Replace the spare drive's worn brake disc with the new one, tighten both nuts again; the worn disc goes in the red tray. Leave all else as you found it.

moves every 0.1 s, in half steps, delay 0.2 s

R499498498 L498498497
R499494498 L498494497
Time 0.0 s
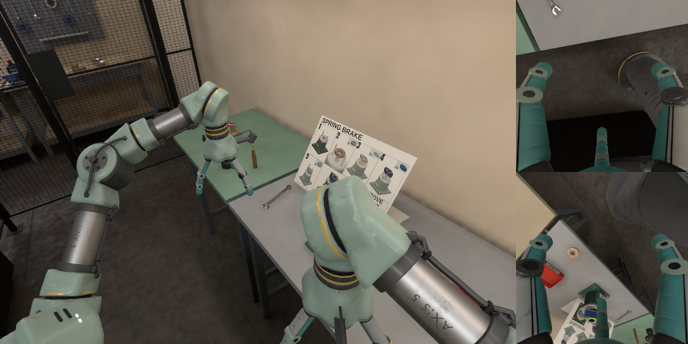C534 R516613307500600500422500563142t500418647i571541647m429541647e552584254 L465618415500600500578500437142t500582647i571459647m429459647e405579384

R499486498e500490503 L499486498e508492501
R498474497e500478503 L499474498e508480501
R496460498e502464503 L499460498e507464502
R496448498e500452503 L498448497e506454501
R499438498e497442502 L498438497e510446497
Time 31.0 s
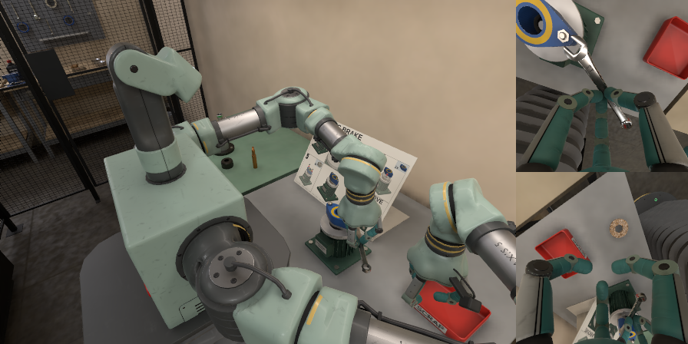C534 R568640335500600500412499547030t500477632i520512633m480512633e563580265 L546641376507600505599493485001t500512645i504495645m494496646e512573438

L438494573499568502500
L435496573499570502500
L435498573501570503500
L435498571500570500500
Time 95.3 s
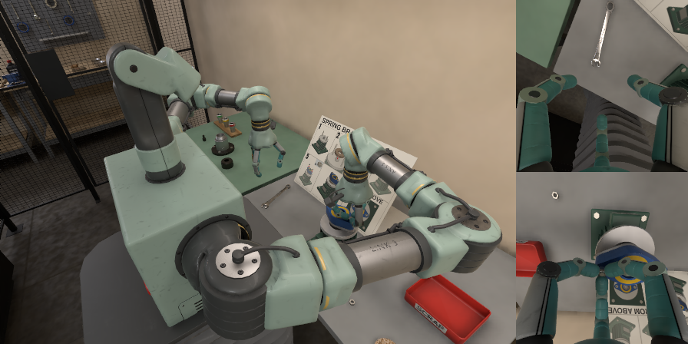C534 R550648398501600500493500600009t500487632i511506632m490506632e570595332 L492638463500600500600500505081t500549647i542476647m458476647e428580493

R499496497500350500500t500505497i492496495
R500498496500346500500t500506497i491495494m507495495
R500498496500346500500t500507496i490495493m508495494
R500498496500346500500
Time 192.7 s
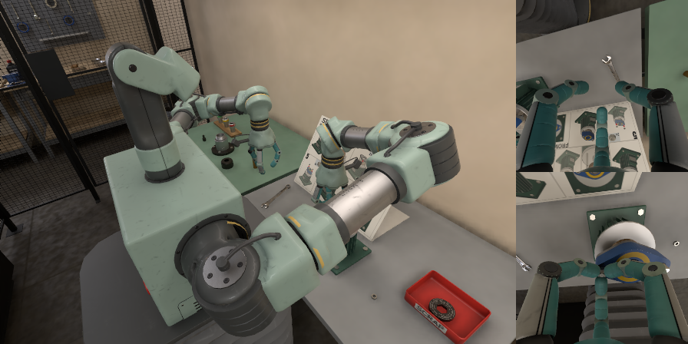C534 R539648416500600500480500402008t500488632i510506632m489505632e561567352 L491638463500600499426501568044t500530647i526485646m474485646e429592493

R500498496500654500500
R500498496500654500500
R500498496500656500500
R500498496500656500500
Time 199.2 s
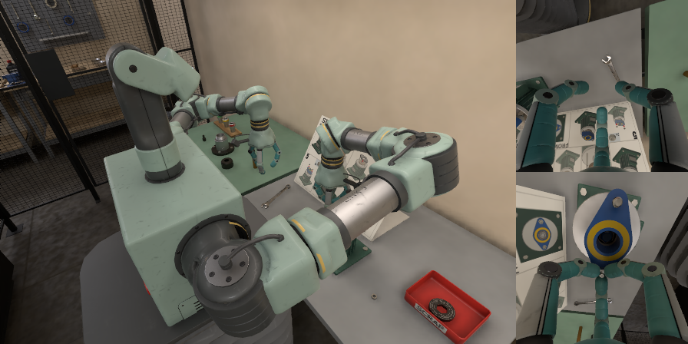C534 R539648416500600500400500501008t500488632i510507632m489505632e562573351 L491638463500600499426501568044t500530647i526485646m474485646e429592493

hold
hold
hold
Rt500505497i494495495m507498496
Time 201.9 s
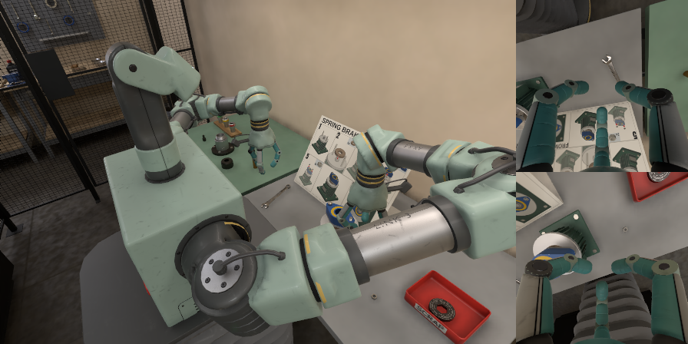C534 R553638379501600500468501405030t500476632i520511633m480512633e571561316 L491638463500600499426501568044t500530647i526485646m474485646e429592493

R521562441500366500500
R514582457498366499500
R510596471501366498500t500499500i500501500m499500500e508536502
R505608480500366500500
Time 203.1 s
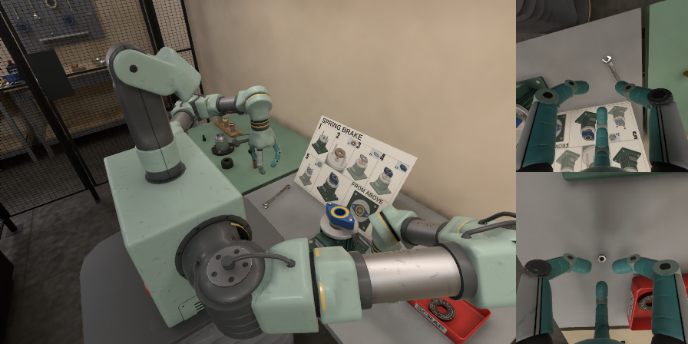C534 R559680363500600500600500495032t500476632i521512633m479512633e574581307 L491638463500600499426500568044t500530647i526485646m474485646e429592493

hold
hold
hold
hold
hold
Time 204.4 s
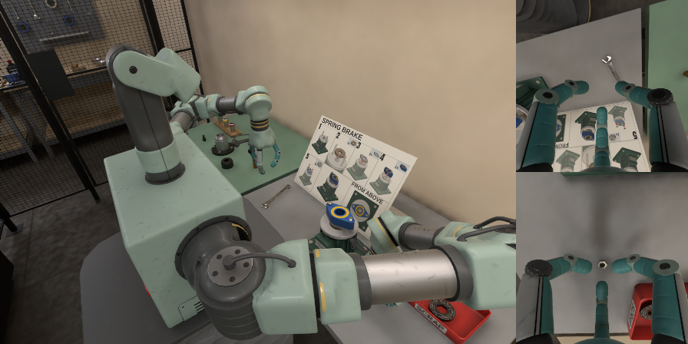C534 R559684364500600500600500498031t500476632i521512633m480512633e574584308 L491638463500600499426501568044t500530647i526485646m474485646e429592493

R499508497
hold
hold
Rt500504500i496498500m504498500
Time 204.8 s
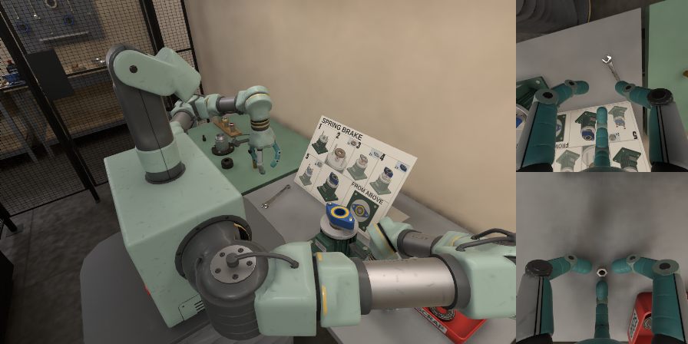C534 R559688363500600500600500499031t500476632i521511633m480512633e574589307 L491638463500600499426501568044t500530647i526485646m474485646e429592493

Rt500505500m504497500
Ri495498500m504497500
Rt500504500i495498500m505497500
Rt500503500i496498500m505498500
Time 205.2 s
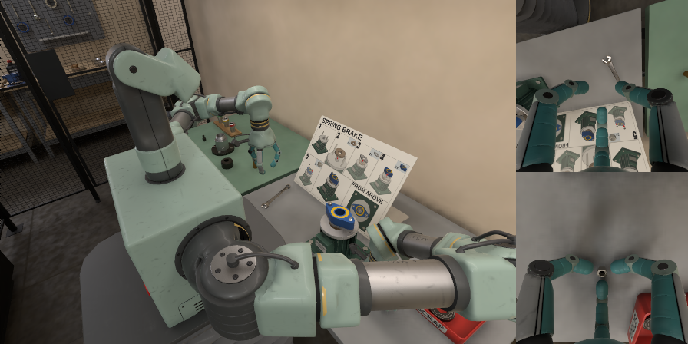C534 R559688364500600500600500499024t500480632i518510633m483510633e574589307 L491638463500600499426501568044t500530647i526485646m474485646e429592493

Rt500503500i496497500m505498500
Rt500504500i496497500m505497500
Rt500504500i496497500m505497500
Rt500504500i495497500m505497500
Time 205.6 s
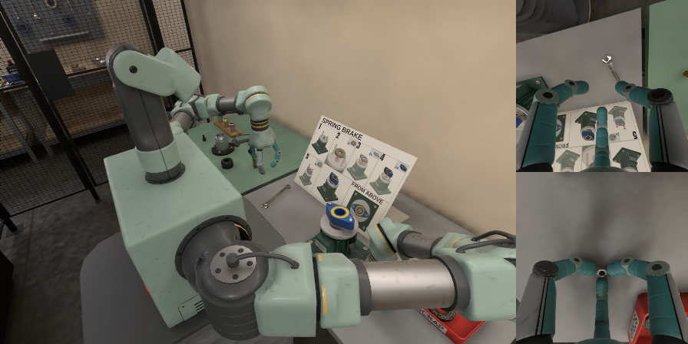C534 R559688363500600500600500499015t500483632i514508633m487508633e574589307 L491638463500600499426501568044t500530647i526485646m474485646e429592493

Rt500500499i498499498m502499498
Rt500503497i494497495m506497495
Rt500506495i491495492m509494491
Rt500508495i490494492m510494492
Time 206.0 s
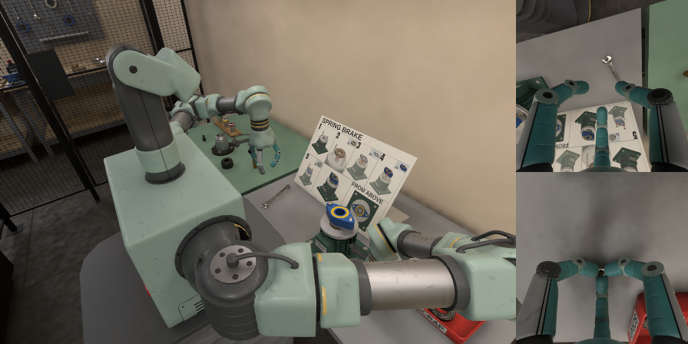C534 R559688363500600500600500499009t500486633i511506633m490506633e574589307 L491638463500600499426501568044t500530647i526485646m474485646e429592493

Rt500506497i492496495m508495494
Rt500506496i491495494
Rt500507496i491495493m509494493
hold
Rt500506496i492496494m508495494
hold
R498492499
R499482497
R499466497
R499450497
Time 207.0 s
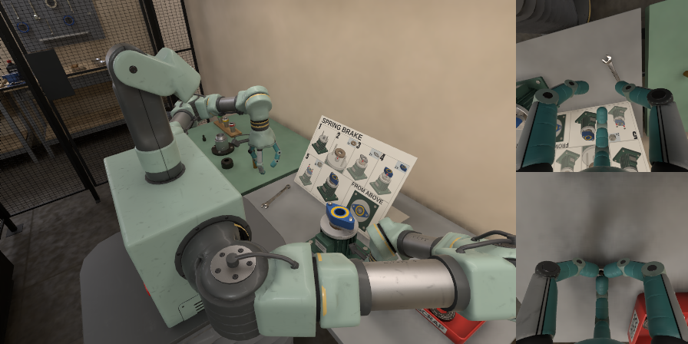C534 R559688363500600500600500499008t500487632i510506632m491505632e574589307 L491638463500600499426501568044t500530647i526485646m474485646e429592493

R498436499500498500500
R498430499
R497420501500490500500
R498406503500482500500
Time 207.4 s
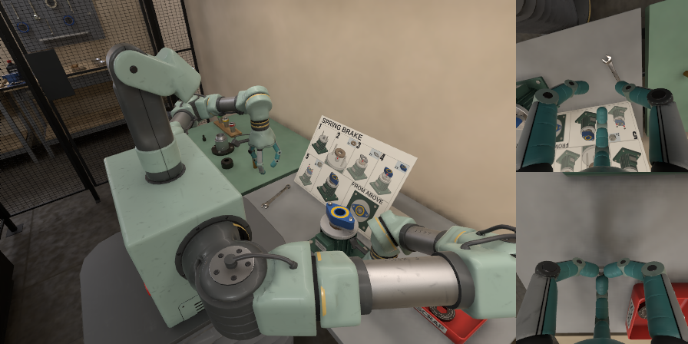C534 R559680364500600500600500500008t500487632i510506632m491505632e574582305 L491638463500600499426501568044t500530647i526485646m474485646e429592493

R496390507500468500500
R496378511500458500500
R491372518500448500500
R489372531500440500500i492494494m509494493
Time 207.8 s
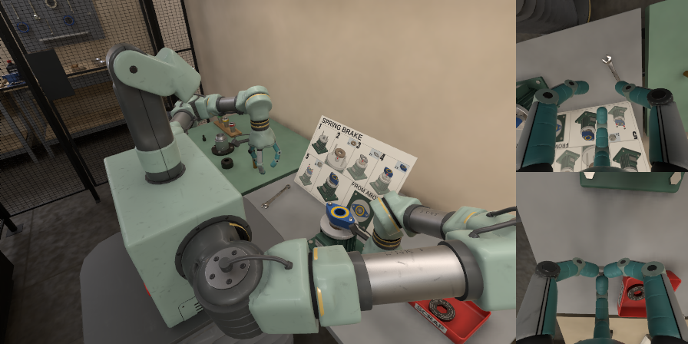C534 R559664364500600500599500511008t500487632i510506632m491505632e573570304 L491638463500600499426501568044t500530647i526485646m474485646e429592493

R484386551500436500500t500507496i491494494
R477408577499432502500
R471436599499434502500i491494493
R465464617500436500500
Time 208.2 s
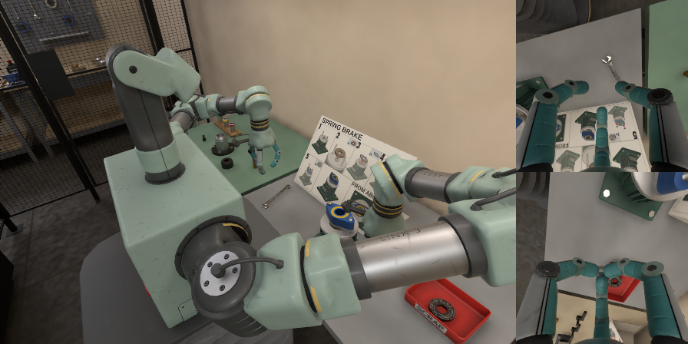C534 R557644371501600501590499544007t500486632i510505632m491505632e570556308 L491638463500600499426500568044t500530647i526485646m474485646e429592493

R464486618500444500500
R465502610500450500500t500506496i493495494m508495494
R473512584500462500500t500505497i494496496m506496496
R483520548
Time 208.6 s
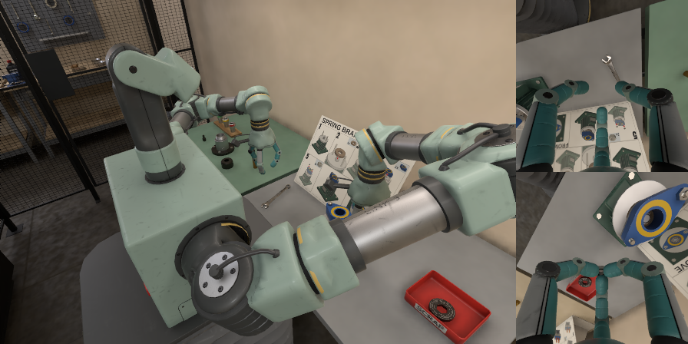C534 R552638390500600500569500573007t500486632i510505632m491505632e566554328 L491638463500600499426501568044t500530647i526485646m474485646e429592493

R494520518503490499500
Ri494496495m506496495
R500504496
hold
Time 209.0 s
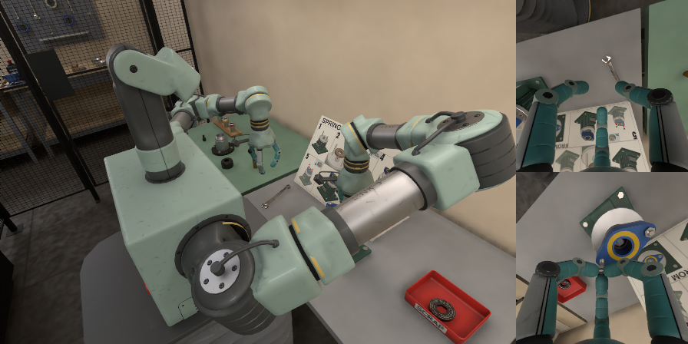C534 R550641399500600500558500581007t500487632i510505632m491505632e565556335 L491638463500600499426501568044t500530647i526485646m474485646e429592493

hold
hold
R499504497500484500500
R501510498498468499500
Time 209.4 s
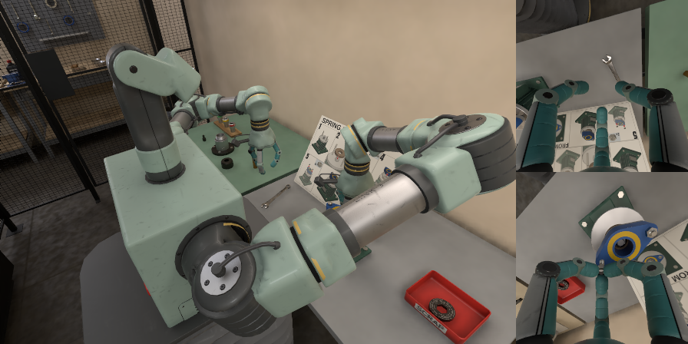C534 R550642399500600500558500581007t500487632i510505632m491505632e565556335 L491638463500600499426501568044t500530647i526485646m474485646e429592493

R502516497498462499500
R501516498500466500500
R499510497500480500500
R499504497
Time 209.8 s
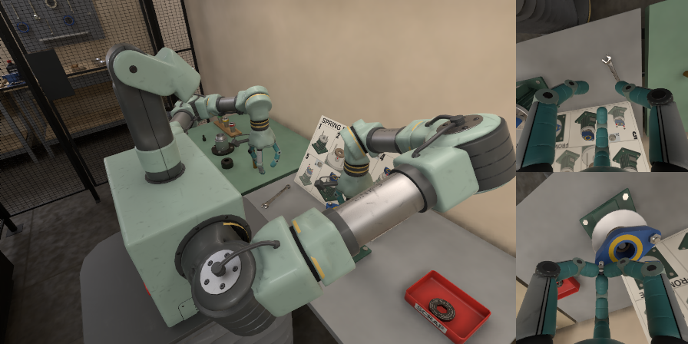C534 R550643399500600500547500588007t500487632i510505632m491505632e565557335 L491638463500600499426501568044t500530647i526485646m474485646e429592493

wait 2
R499498497
R499502497
R499506497
R499510497
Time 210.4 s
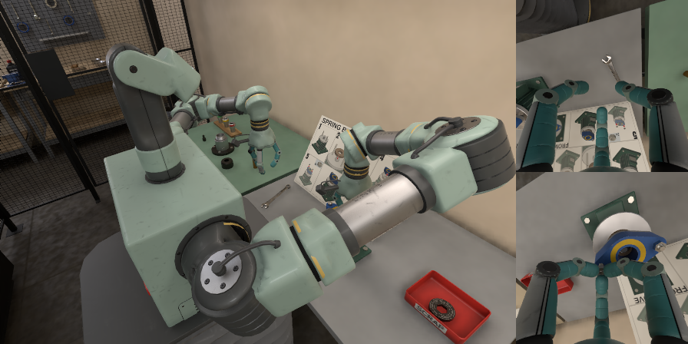C534 R550645399500600499539500592007t500487632i510505632m491505632e566558336 L491638463500600499426501568044t500530647i526485646m474485646e429592493

R499510497
hold
R499498497i493495495m507495495
Rt500506496i493495494m508495494
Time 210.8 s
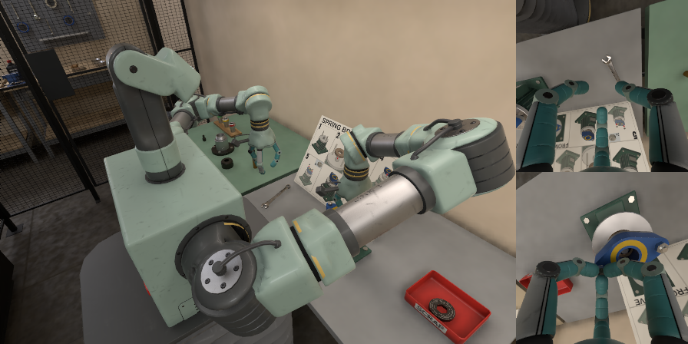C534 R550646399500600499539500592007t500486632i510505632m491505632e566559336 L491638463500600499426501568044t500530647i526485646m474485646e429592493

hold
hold
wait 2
R499500495502548501500
R497502493502598501500
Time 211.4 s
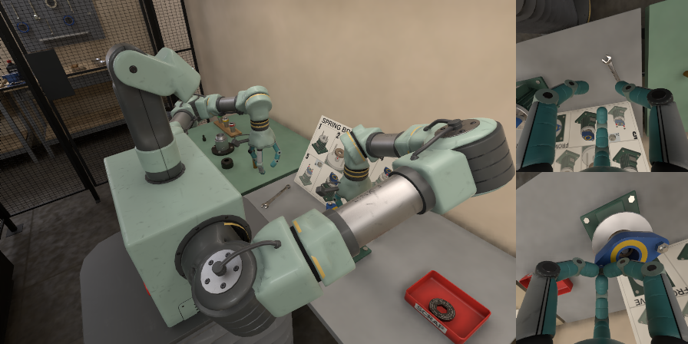C534 R550646399500600499539500592007t500486632i510505632m491505632e566559336 L491638463500600499426501568044t500530647i526485646m474485646e429592493

R497502493502638501500
R497502493500650500500
R496502495500654500500i492494494m508494494
R496502495500654500500
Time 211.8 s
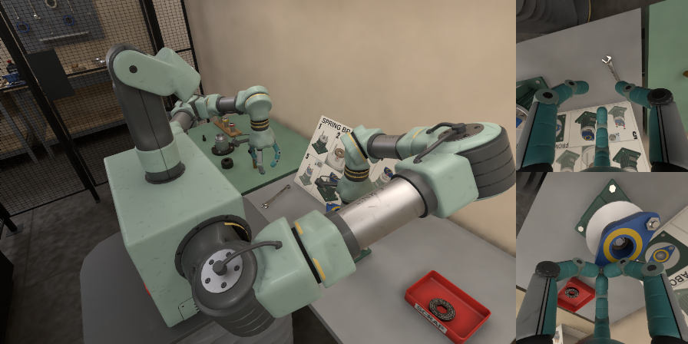C534 R550647398500600500586500551007t500487632i510505632m491505632e567561335 L491638463500600499426501568044t500530647i526485646m474485646e429592493

R495502497500656500500
R497502498502654501500
R497502498502656501500
R497502498502654501500
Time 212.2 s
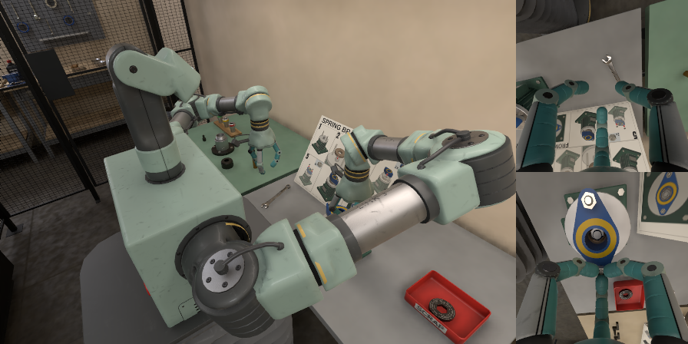C534 R550647398500600500594500465007t500487632i510505632m491505632e568563334 L491638463500600499426501568044t500530647i526485646m474485646e429592493

R498502499500654500500
R498502499500654500500
R498502499500656500500
R500502500500656500500
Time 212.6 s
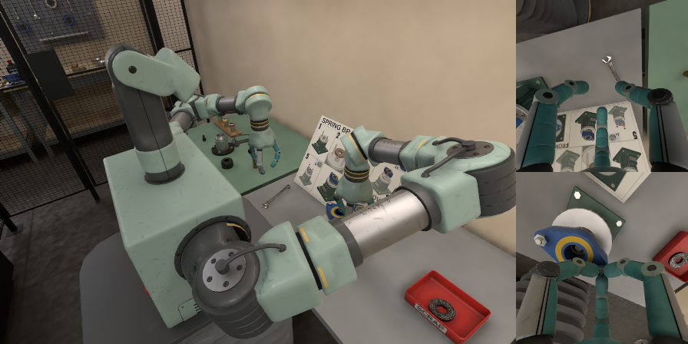C534 R550647398500600500532500405007t500487632i510505632m491505632e569567333 L491638463500600499426501568044t500530647i526485646m474485646e429592493

R500502500500656500500
R500502500500654500500
R501502498500654500500
R503502499500654500500
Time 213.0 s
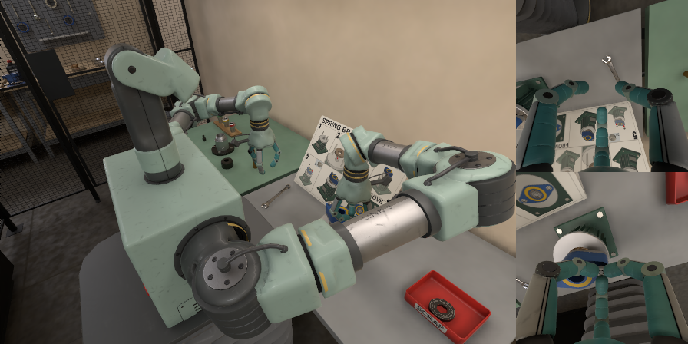C534 R549647398500600500446500416007t500487632i510505632m491505632e570571333 L491638463500600499426501568044t500530647i526485646m474485646e429592493

R503502499500656500500
R504502498500656500500
R502502497500656500500
R502502497500656500500
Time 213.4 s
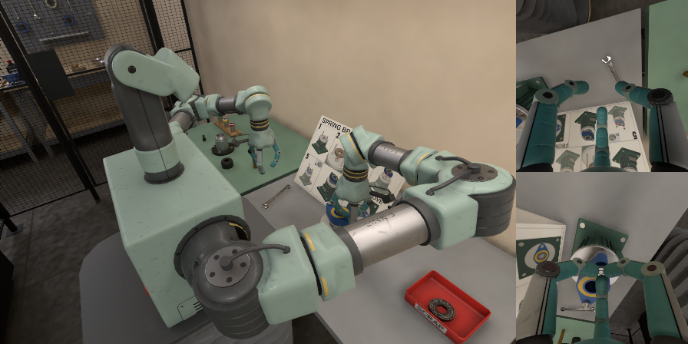C534 R549647398500600500401500488007t500487632i510505632m491505632e571577332 L491638463500600499426501568044t500530647i526485646m474485646e429592493

R502502497500656500500
R503504495500638500500t500505497i494496496m506496496
R501502494500556500500t500502499i498498499m502498499
R501502494500460500500t500499500i501500500m499500500
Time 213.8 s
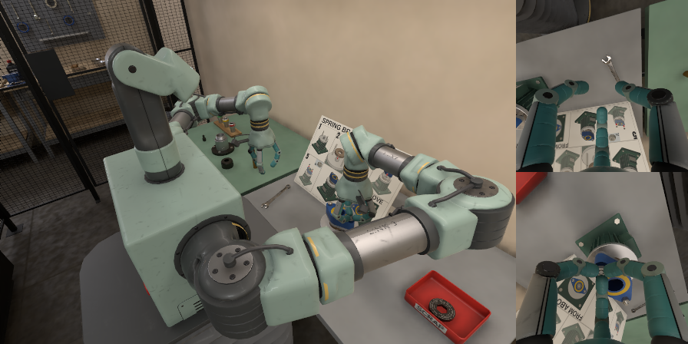C534 R550647399500600500428500569007t500487632i510505632m491505632e571583331 L491638463500600499426501568044t500530647i526485646m474485646e429592493

R500502496500386500500t500497500i502501500m498501500
R500502496500354500500t500496500i503502500m497502500
R500502496500346500500t500495500i504502500m496502500
R499500495501344498500i505502500m494504500
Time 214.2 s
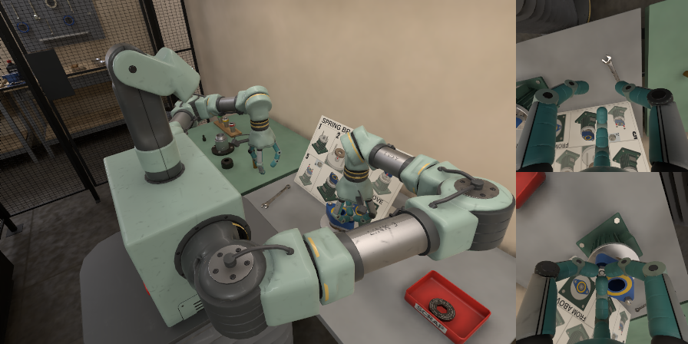C534 R550647399500600500412500547011t500485632i511507632m489506632e571582331 L491638463500600499426501568044t500530647i526485646m474485646e429592493

R498498496501346498500t500498501m494504500
R498496496500346500500
R499496497500346500500m499501501
R499498497500346500500
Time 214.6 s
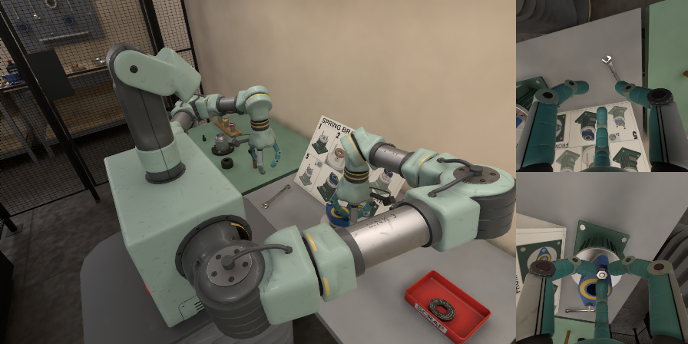C534 R550647398500600500413500451022t500481632i516509632m483510632e570574332 L491638463500600499426501568044t500530647i526485646m474485646e429592493

R499498497500344500500
R498498496500346500500m501499500
R499496497500346500500
R499496497502346501500
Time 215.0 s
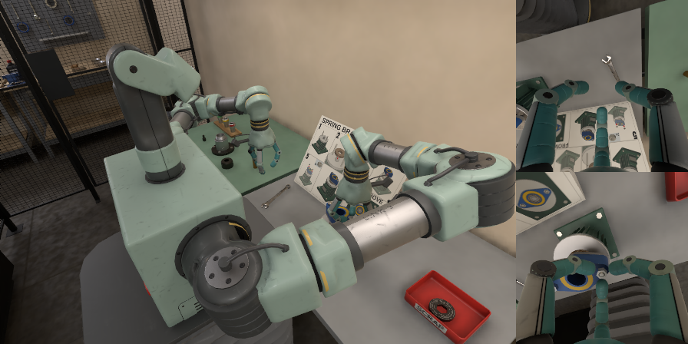C534 R550648398500600500473500404022t500481633i517509632m483510633e570571333 L491638463500600499426501568044t500530647i526485646m474485646e429592493

R499498497502346501500
R499498497500346500500
R498498496500346500500
R499496497501344498500
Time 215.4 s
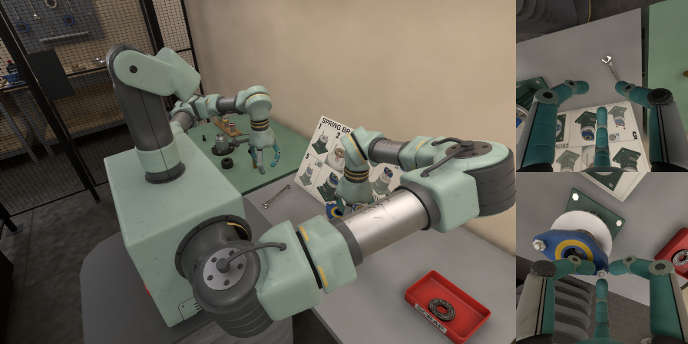C534 R550647398500600500557500418022t500481633i517509632m483509633e569567334 L491638463500600499426501568044t500530647i526485646m474485646e429592493

R499498497500346500500
R499498497500346500500
R499498497500346500500
R499498497500344500500t500504500i497499501m504498500
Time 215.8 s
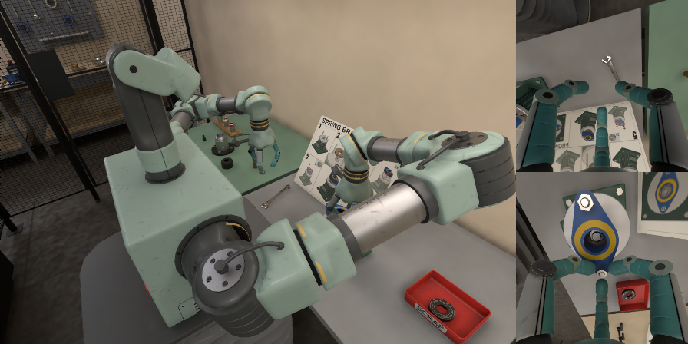C534 R550647398500600500600500493022t500481633i517509632m483509633e567563335 L491638463500600499426501568044t500530647i526485646m474485646e429592493

R498498496500344500500t500505500i496498501m505498500
R498498496500354500500i496498500m505498500
R499496497500396500500t500504500i495497500m505497500
R499496497500444500500t500504500i495497500m505497500
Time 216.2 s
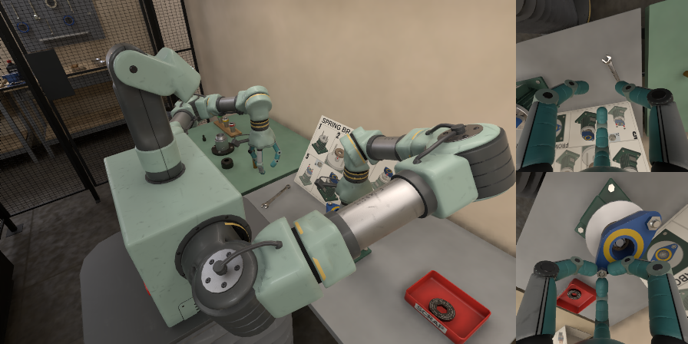C534 R550648398500600500568500574015t500485633i514508633m487508633e566561335 L491638463500600499426501568044t500530647i526485646m474485646e429592493

Rt500499500m500499500
Rt500501498i498499497m503498497
Rt500504496i494497494m507496494
Rt500506496i494496494m508496494
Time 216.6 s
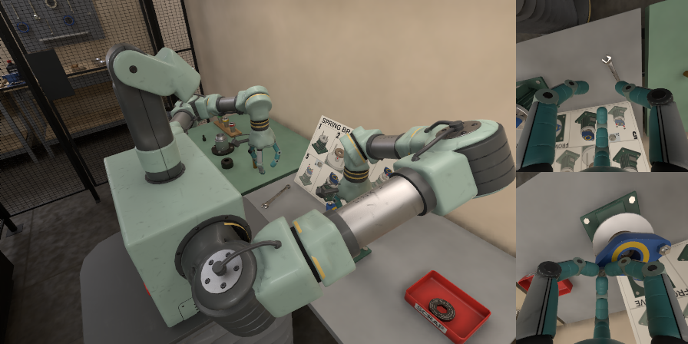C534 R550647398500600500538500592011t500486633i511506634m488506634e566559336 L491638463500600499426501568044t500530647i526485646m474485646e429592493

hold
Rt500504498
R499498495
Ri494496496
Rm507496495
Rt500505497i493496495
Ri492495495m509495494
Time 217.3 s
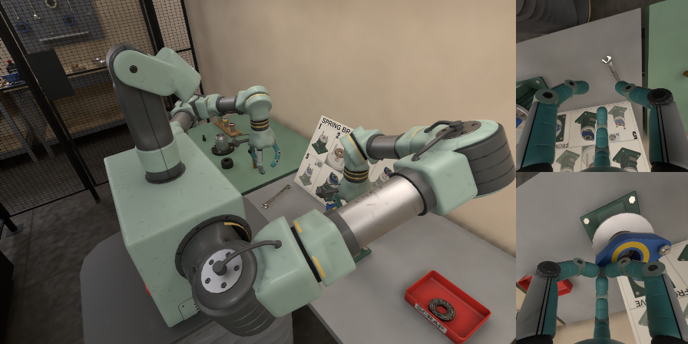C534 R550647398500600500538500592008t500487632i511506632m490506632e566560336 L491638463500600499426501568044t500530647i526485646m474485646e429592493

Rt500506496i492495494m509495493
Ri492494494
R499498495500526500500
R500498496500574500500
